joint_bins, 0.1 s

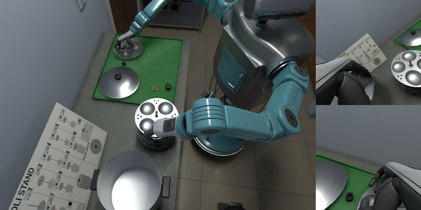R joints 99 72 -113 92 -114 23 -103, 591 -410 51, 26 48 -84, 87 -49 -1, 18, tips 17 24 106, 17 70 108, 6 43 74. L joints 120 37 -74 50 96 -93 -7, 604 301 368, -14 -3 -99, -88 45 11, 96, tips 15 12 123, 21 -106 124, 4 -106 125. Torso joints 281. Base. Camera 717 536 989, -17 -49 -86, -93 36 -2

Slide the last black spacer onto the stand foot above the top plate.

127 129 129 129 124 128 132 49 128 128 128 128 128 128 128 128 128 128 128 128 128 128 128 128 255 128 128 128 128 128 128 128 128 128 128 128 128 128
